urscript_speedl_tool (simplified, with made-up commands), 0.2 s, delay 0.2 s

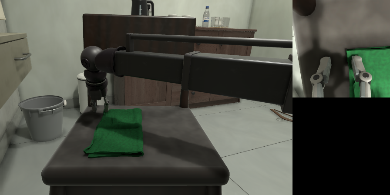R -157 268 654, -1 95 32, 100 0 3, 30. Camera 755, 1 32 95, 100 -3 0

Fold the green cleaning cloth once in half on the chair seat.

speedl(in_tool([0.000, 0.000, 0.000, 0.00, 0.00, 0.00]), a=5)
rq_move(144)
